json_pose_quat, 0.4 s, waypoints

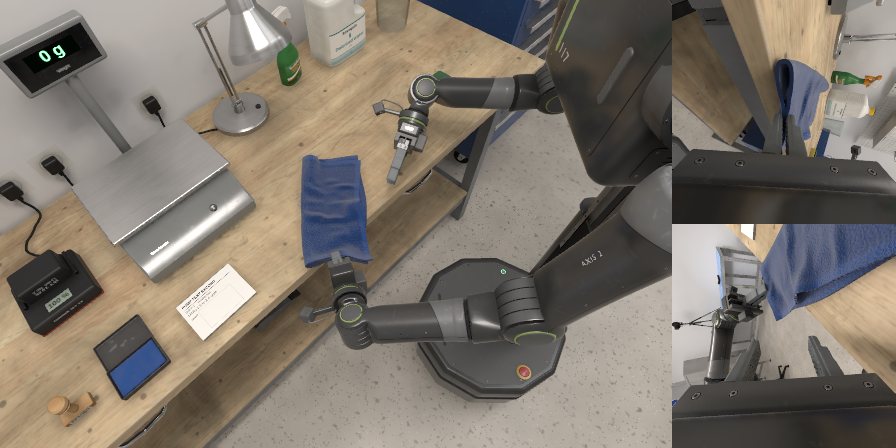R 385 -106 985, 36 79 -50, -5 -51 -86, 60. L 516 72 921, 23 -87 -44, 11 -42 90, 4. Camera 444 473 1743, 8 -51 -85, -100 -2 -8
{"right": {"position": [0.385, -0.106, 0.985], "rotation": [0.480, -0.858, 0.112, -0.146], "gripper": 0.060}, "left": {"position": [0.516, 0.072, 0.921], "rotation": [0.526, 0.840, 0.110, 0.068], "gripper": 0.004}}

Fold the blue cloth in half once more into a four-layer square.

{"right": {"position": [0.385, -0.105, 0.985], "rotation": [0.479, -0.858, 0.113, -0.145]}, "left": {"position": [0.515, 0.080, 0.908], "rotation": [0.570, 0.811, 0.106, 0.073], "gripper": 0.044}}
